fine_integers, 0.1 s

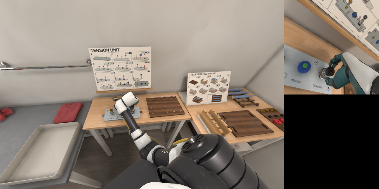R 519 -295 885, 0 0 -100, 76 -65 0, 37, tips 14 20 124, 24 73 126, 7 73 125, -10 39 63, -22 40 57. Base. Head -37 41. Camera 69 -53 1483, 59 -45 -67, -60 -80 1
51925,-29509,88548,-28566,-13044,54,3735,1386,2044,12449,2435,7307,12562,671,7252,12523,-974,3931,6265,-2212,4033,5670,0,0,0,-6417,7193

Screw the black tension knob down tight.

52037,-29497,88597,-24796,-19246,-81,3659,1442,2069,12434,2388,7258,12563,670,7259,12520,-979,3925,6401,-2155,4017,5733,-1,1,-1,-6415,7193
